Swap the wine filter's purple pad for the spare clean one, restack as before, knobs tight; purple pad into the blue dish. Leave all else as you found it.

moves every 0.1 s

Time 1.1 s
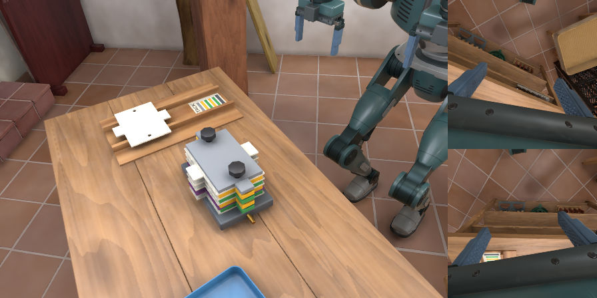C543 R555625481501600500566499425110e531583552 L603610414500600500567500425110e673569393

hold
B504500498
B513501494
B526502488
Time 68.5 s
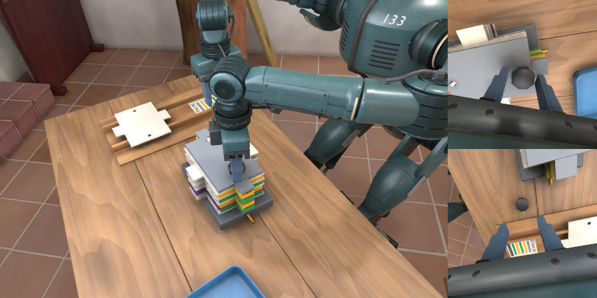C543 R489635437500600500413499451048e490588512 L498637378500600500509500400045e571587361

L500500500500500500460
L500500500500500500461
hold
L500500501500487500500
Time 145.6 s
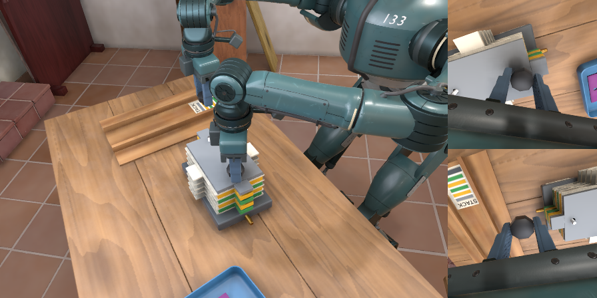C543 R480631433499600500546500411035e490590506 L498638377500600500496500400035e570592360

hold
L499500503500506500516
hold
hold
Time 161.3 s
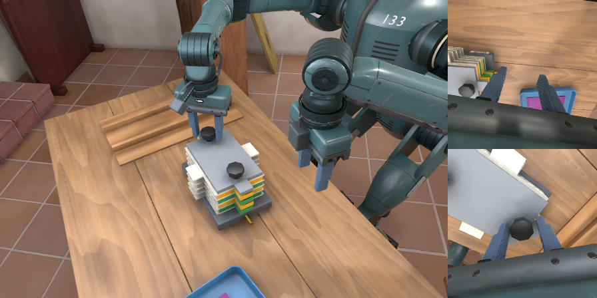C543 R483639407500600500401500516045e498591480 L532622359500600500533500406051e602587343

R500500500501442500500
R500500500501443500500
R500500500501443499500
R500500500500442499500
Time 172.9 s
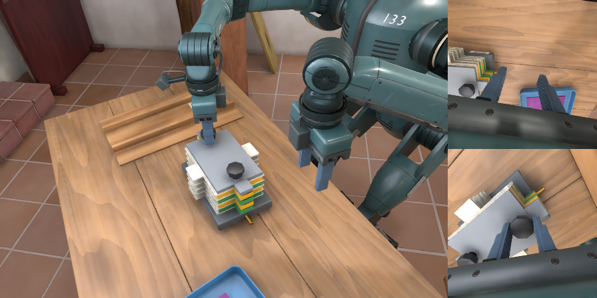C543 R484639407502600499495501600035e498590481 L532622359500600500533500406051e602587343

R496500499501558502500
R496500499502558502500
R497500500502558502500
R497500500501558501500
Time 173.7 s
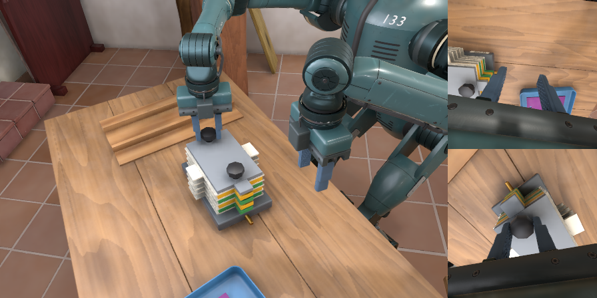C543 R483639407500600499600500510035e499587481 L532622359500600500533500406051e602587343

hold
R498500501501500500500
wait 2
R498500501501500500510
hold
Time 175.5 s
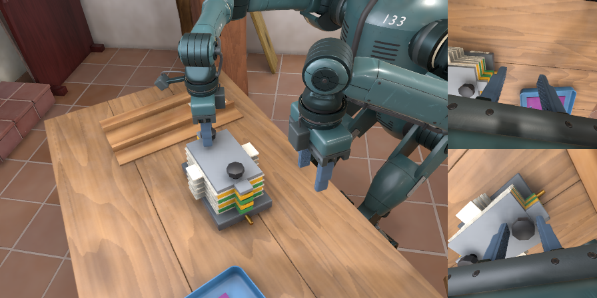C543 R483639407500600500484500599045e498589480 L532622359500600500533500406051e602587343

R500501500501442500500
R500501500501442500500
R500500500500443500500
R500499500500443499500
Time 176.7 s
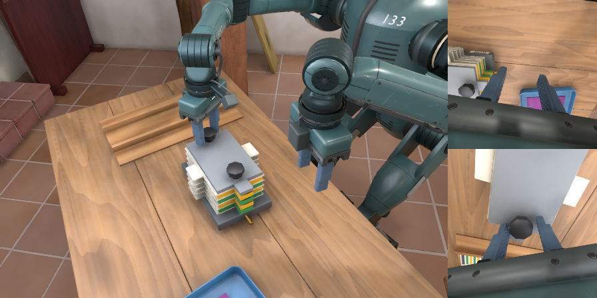C543 R483639407500600500454500411045e498592480 L532622359500600500533500406051e602587343

R500500500500442500500
R500500500501443500500
R500500500501443500500
R500500500501442500500
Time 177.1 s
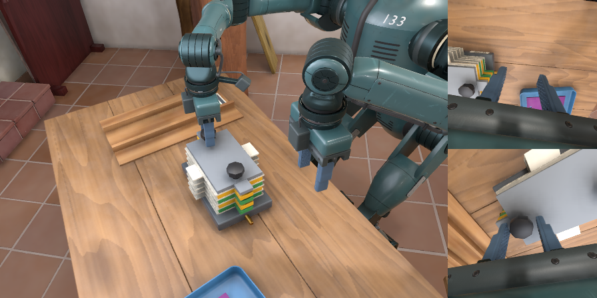C543 R483639407500600500524500403045e498593480 L532622359500600500533500406051e602587343

R500500501501442500500
R500500500501443499500
R500500500501447499500
R500500500501466500500
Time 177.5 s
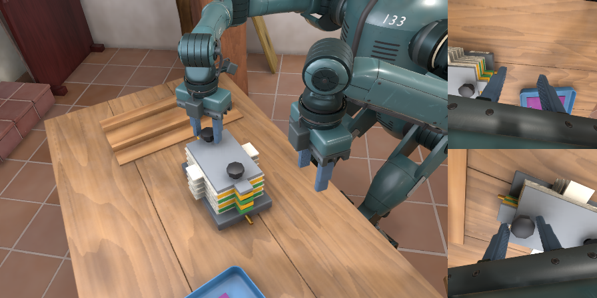C543 R483639407500600500590500457045e498593480 L532622359500600500533500406051e602587343

R500500500500487500500
hold
R500501500500500500460
R500501500500500500460
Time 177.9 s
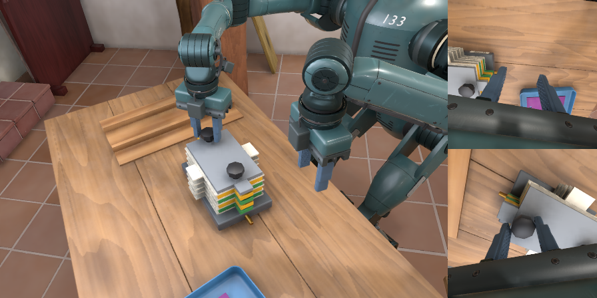C543 R483639407500600500592500462036e498593480 L532622359500600500533500406051e602587343

R500500500500500500461
hold
R499500500500504500500
R499500500500523500500
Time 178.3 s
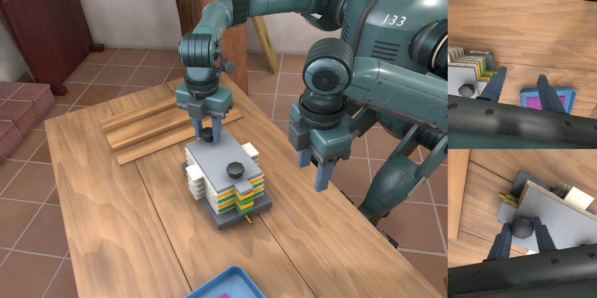C543 R483639407500600500590500457035e498594480 L532622359500600500533500406051e602587343

R499500500500544500500
R499500500499555501500
R500500500499558501500
R500500500499558501500
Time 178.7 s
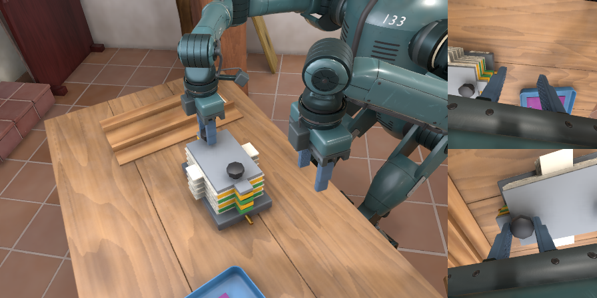C543 R483639407500600501544500410035e498593480 L532622359500600500533500406051e602587343

R500500500499558501500
R500500499499558502500
R500500499499558502500
R500500499499558502500
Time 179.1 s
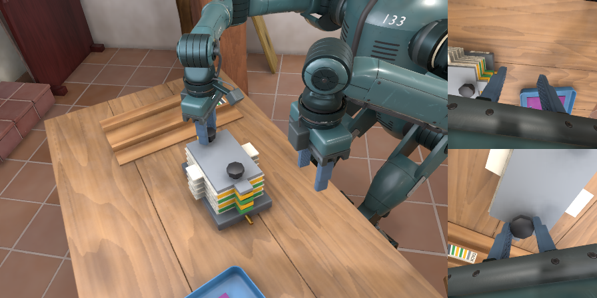C543 R483639407501600501463501407035e498593480 L532622359500600500533500406051e602587343

R500500498499558502500e500496502
R500500498499559502500
R499500498499559502500
R499500498499559503500
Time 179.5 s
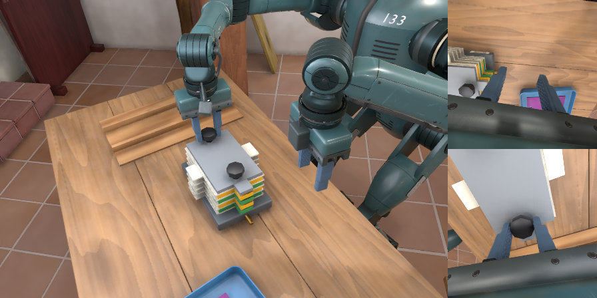C543 R483639408502600501404502473035e498592480 L532622359500600500533500406051e602587343

R499500497499560503500
R498500497499560503500
R498500497499560503500
R498500497500560503500
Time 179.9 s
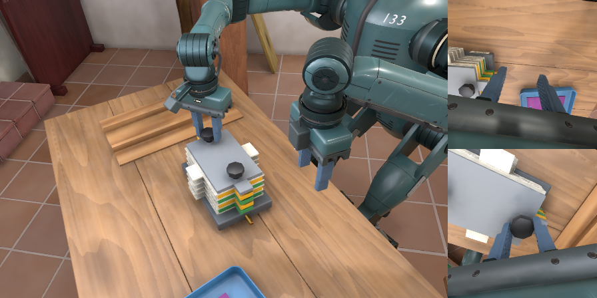C543 R483639408502600500415502552035e498592481 L532622359500600500533500406051e602587343

R497500497500561503500
R497500498501561503500
R497500498501561503500e503491498
R498500499500563502500
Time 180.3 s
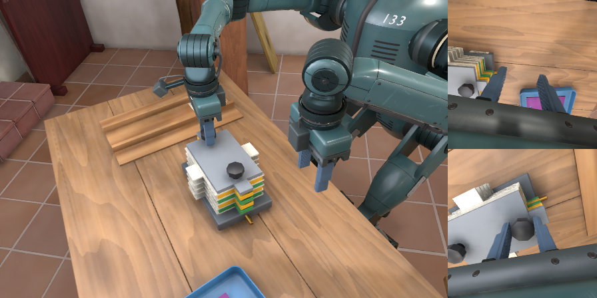C543 R483639407500600500469500595036e498590481 L532622358500600500533500406051e602587343

R501500499500564501500
R501500499499564500500
R501500498499563500500
R501500498499563500500
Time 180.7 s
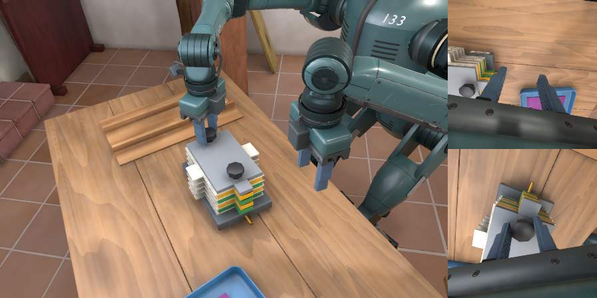C543 R483639408500600501558500581036e498588481 L532622359500600500533500406051e602587343

R501500497499563501500
R500500496498564501500
R499500496498559501500
R497500498498541501500
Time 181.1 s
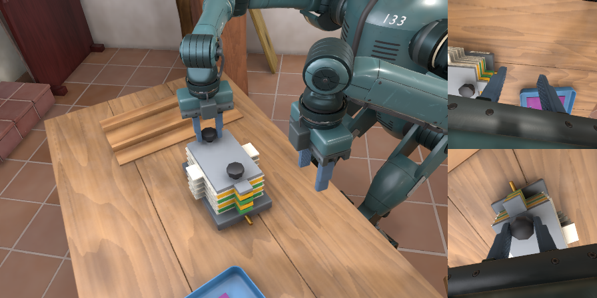C543 R484639407500600501598500518036e499587480 L532622359500600500533500406051e602587343

hold
hold
hold
R497500499499505500516
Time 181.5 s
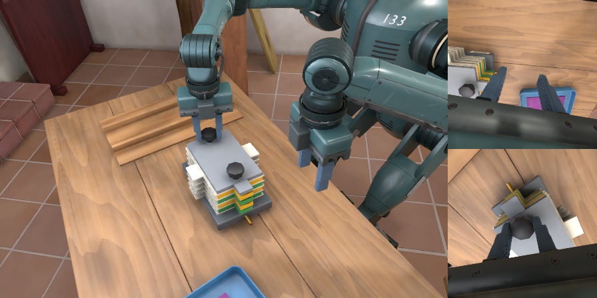C543 R483639407500600501599500512035e499587480 L532622359500600500533500406051e602587343

hold
hold
hold
hold
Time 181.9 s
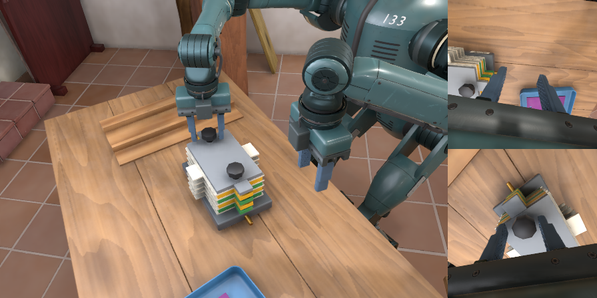C543 R483639407500600500600500508051e499587480 L532622359500600500533500406051e602587343

hold
R500497500
R500492500
R501484501
R501476503500499500500
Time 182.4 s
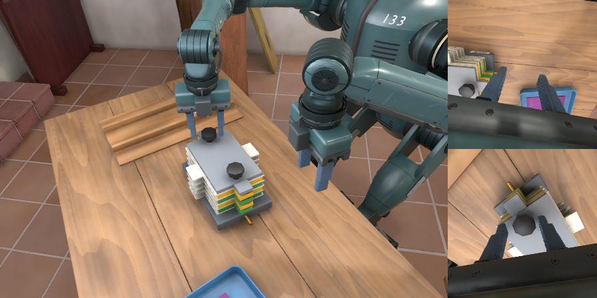C543 R483636407500600500600500507051e499585481 L532622359500600500533500406051e602587343

R500474511500496500500
R500480523501493500500
R501487535500489500500
R502491543500486500500
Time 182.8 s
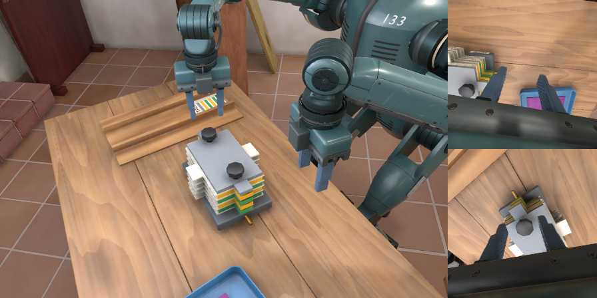C543 R483628416500600500599500517051e497581489 L532622359500600500533500406051e602587343

R502492548500485500500
R502492549501485499500
R502492547501485499500
R502493543501486500500
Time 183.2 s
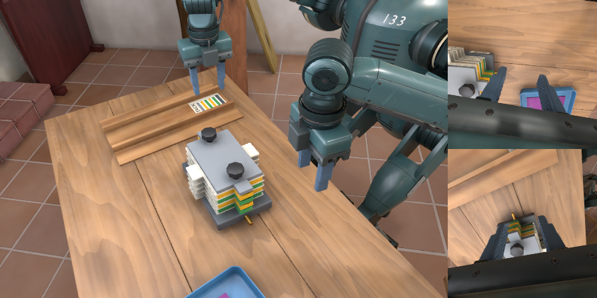C543 R484624436500600500593501538051e493579510 L532622359500600500533500406051e602587343

R502495534501489500500
R501497522500493499500
R500498512500496499500
hold
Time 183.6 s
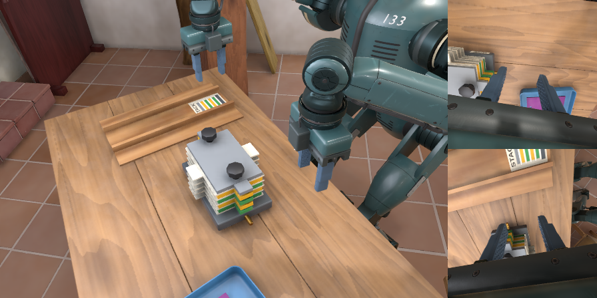C543 R484623446500600499588501548051e492580520 L532622359500600500533500406051e602587343

hold
hold
hold
hold
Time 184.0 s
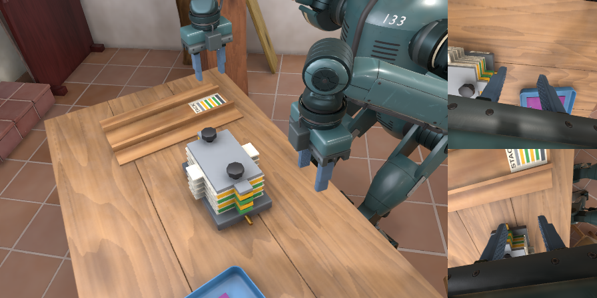C543 R484622446500600500587500549051e492580520 L532622359500600500533500406051e602587343

hold
hold
hold
hold
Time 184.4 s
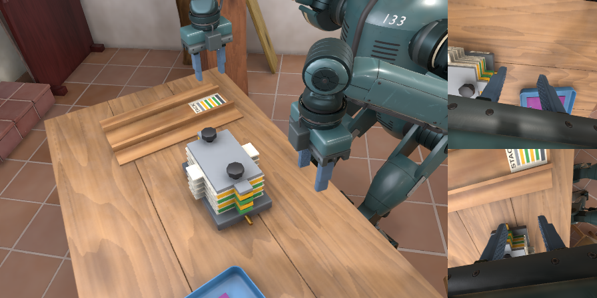C543 R484622446500600500587500549051e492580520 L532622359500600500533500406051e602587343

hold
hold
hold
hold
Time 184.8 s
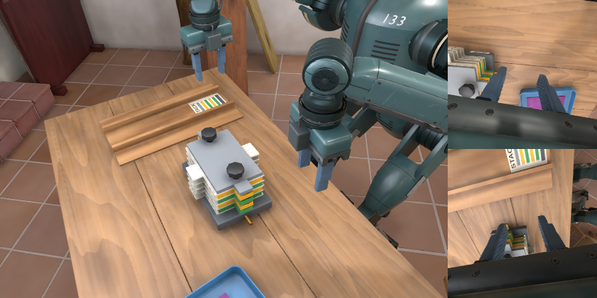C543 R484622446500600500587500549051e492580520 L532622359500600500533500406051e602587343

done
